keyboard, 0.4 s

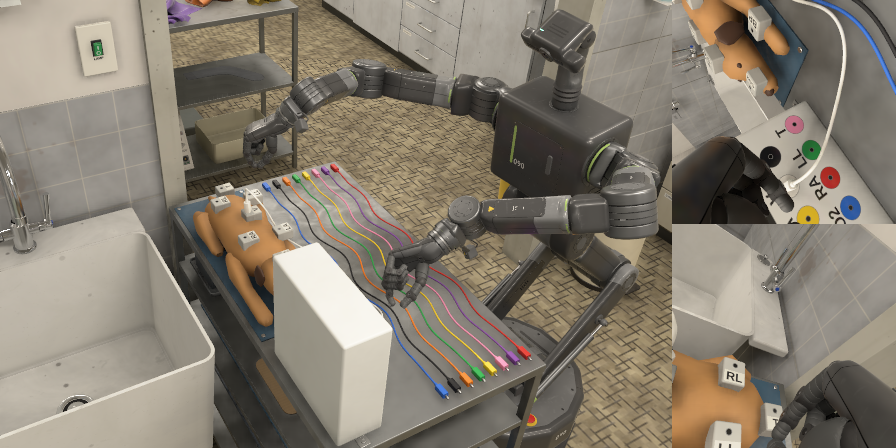R -161 967 1523, -12 99 0, -99 -12 -8, 0, tips 16 40 121, 17 53 122, 7 43 72, -10 40 64, -21 39 58. L 162 985 1055, -29 45 -84, 84 -29 -45, 2, tips 16 -34 123, 16 -60 124, 6 -43 73, -10 -40 65, -21 -39 59. Base. Camera 1141, 2 60 80, 100 -4 0

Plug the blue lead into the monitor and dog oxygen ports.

R> d4 f33 w50 i15 q5 j3 z10 thumb -1 -12 3 index -2 11 3 middle 0 -1 1 ring 0 0 2 little 0 -1 1 L> d34 f28 s34 i1 q15 j4 z8 thumb -1 5 2 index -1 -5 2
